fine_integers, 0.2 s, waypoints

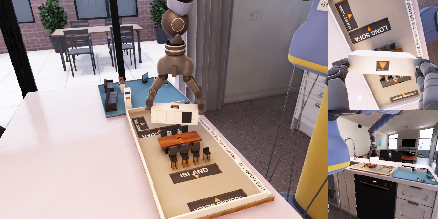R 761 9 173, 0 -5 -100, -91 40 -2, 152, tips 0 -90 177, 15 85 179, -15 85 179. Base. Camera 992 678 515, -25 -86 -45, -96 29 -3
76079,912,17260,16958,-26063,620,15192,0,-8956,17717,1517,8483,17903,-1517,8489,17901,0,0,0

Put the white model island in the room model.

75788,6239,17297,18403,-25089,611,13687,0,-6932,18322,1517,6773,18353,-1517,6709,18369,0,-3,1
